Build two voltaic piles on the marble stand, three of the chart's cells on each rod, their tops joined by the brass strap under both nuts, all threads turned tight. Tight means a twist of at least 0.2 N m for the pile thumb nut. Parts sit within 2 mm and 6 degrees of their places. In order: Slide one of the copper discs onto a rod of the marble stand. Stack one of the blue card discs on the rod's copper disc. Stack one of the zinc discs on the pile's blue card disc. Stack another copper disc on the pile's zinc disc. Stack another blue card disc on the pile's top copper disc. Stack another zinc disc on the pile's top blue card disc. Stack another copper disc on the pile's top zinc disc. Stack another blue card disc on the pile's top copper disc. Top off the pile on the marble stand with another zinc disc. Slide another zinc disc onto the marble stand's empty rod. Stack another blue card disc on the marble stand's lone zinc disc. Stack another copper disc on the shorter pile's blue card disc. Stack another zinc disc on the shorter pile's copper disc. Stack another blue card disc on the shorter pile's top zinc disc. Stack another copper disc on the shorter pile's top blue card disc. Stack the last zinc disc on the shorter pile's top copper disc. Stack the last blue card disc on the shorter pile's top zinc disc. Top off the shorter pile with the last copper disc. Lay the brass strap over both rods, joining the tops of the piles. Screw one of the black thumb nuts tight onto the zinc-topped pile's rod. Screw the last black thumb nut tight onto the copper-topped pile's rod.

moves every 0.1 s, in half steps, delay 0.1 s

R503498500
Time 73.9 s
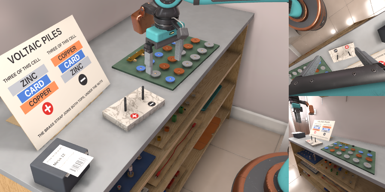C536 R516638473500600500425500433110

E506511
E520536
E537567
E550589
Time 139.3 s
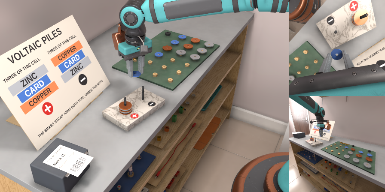C536 R492672508501600501417501445034

R466500360
R473502386
R483504421
hold
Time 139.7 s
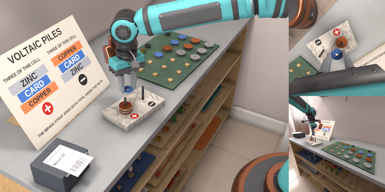C536 R487672488501600501417501445034

R498500482
hold
R501498498
hold
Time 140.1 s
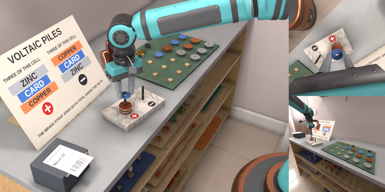C536 R485673483500600500417500445034

hold
hold
R503504499
R503514499
R503526499
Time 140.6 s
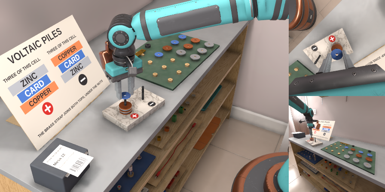C536 R485673483500600500417500445034

R503534499
R503536499
R503534499
R503526499
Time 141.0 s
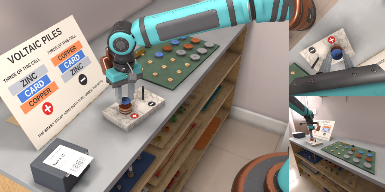C536 R485680483501600500417500445034

R502516501
R502510501
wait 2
R502502501
R502494501
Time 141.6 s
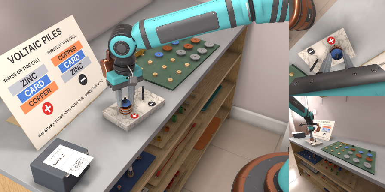C536 R485681483500600500417500445034

hold
hold
R503498499
R503504499
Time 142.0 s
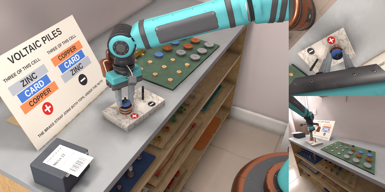C536 R485681483500600500417500445034

R503508499
R503508499
hold
hold
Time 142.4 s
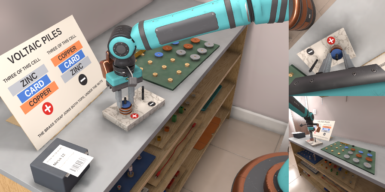C536 R485682483500600500417500445034

hold
hold
R503496499500500500524
hold
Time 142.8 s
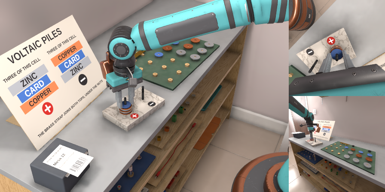C536 R485682483500600500417500445045

hold
hold
R503482502
R505456503
R519432522
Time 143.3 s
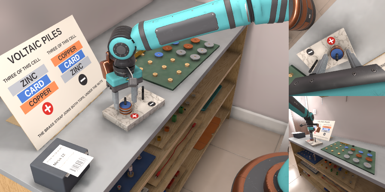C536 R485681483501600500417500445058

R541416554
R568428589
R587452615
R598478627500500500497
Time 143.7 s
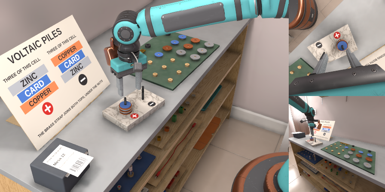C536 R492670492500600500417500445058

R602492635
R606496637
R605498639
R606498637
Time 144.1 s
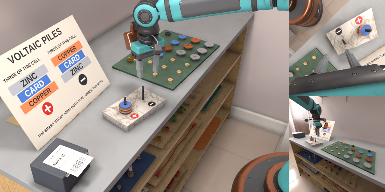C536 R506668511500600499417499445055

R605498639
R605498639
R605498639
R606498640
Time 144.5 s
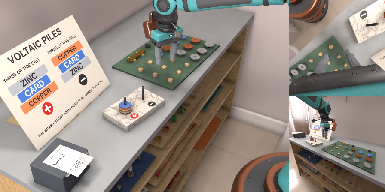C536 R523668534500600499417499445055

R606500640
R606502640
R605502639
R598522630
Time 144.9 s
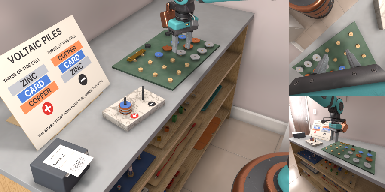C536 R540668557500600499417499445055

R590556617
R568582589
R543590555
R521572526
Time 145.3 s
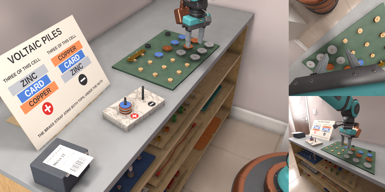C536 R556677578500600499417499445055

R507546507
R503518502
hold
hold
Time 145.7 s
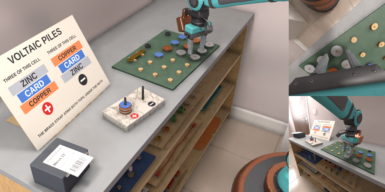C536 R557685580500600500417500445055

hold
R500510500
R500522500
R500530500
R501528498
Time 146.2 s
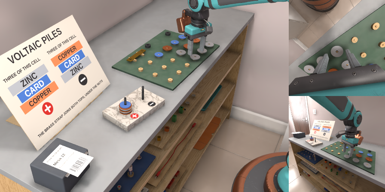C536 R557686580500600500417500445055

R501522498
R501516498
hold
hold
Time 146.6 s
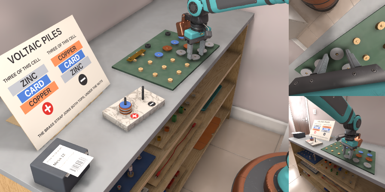C536 R557691580500600500417500445055

hold
hold
R501498498500500500460
R501498498500500500460
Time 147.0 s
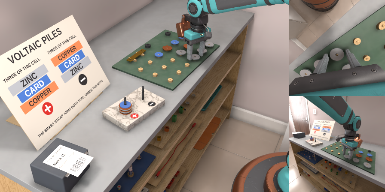C536 R557691580500600500417500445043

R501498498500500500460
R501498498500500500490
R501484498500500500490
R501460498500500500490
R492428487
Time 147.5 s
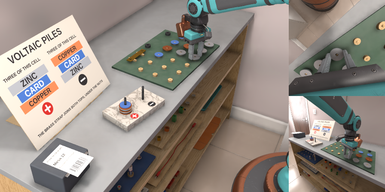C536 R557690580500600500417500445040

R478398468
R455396437
R435420406
R418454385
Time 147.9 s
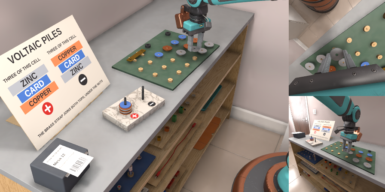C536 R553675574500600500417500445040

R408480374
R405492368499500502500
R402496365
R403498364
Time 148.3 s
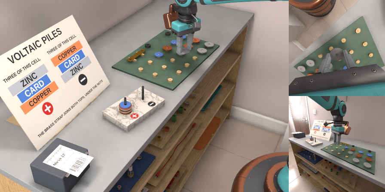C536 R538672554501600501417501445040

R402500365
R404500367
R404500367
R404498367
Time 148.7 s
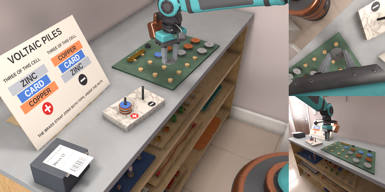C536 R522672532501600501417501445040

R402498365
R404500367
R404500367
R404500367
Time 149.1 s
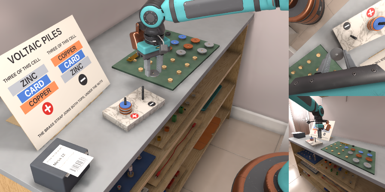C536 R507672513501600501417501445040

R404498367
R413500378
R429504400
R452504432
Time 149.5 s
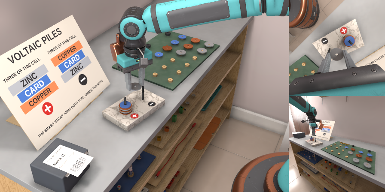C536 R490672489500600501417501445040

R475502462
hold
hold
hold
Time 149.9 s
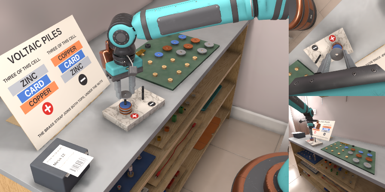C536 R485672483500600500417500445040

hold
R502508501
R503520499
R503536499
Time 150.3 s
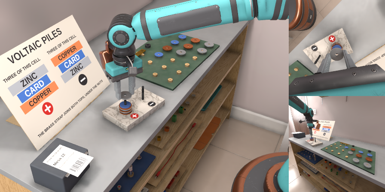C536 R485673483500600500417500445040

R503542499
R502538501
R503528499
R503514499
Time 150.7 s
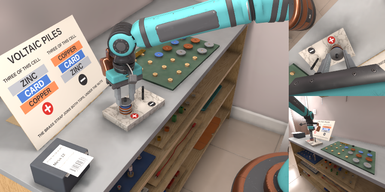C536 R485681483500600500417500445040

hold
hold
hold
R502496501500500500518
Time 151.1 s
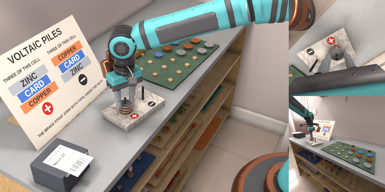C536 R485682483500600500417500445040

hold
hold
R503496499
R503492499
R505472503
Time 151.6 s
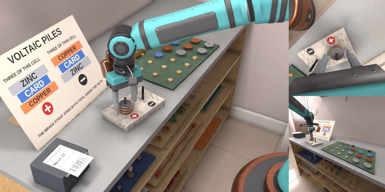C536 R485681483500600500417500445058

R510448514
R528434548
R548436587
R566456621
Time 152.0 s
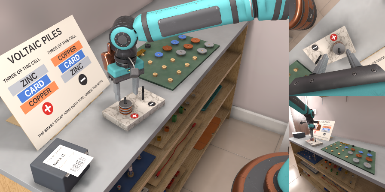C536 R487674487500600500417500445058

R577476637500500500497
R581490645
R582496648
R582498648
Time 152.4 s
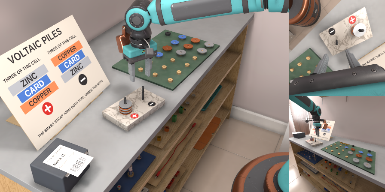C536 R501670512500600499417499445055

R582500648
R584498649
R584498649
R584498649
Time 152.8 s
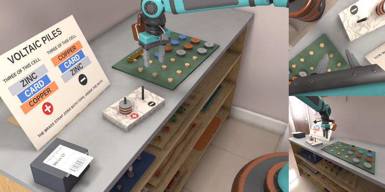C536 R514670536500600499417499445055

R584498649
R583498651
R583498651
R582500651
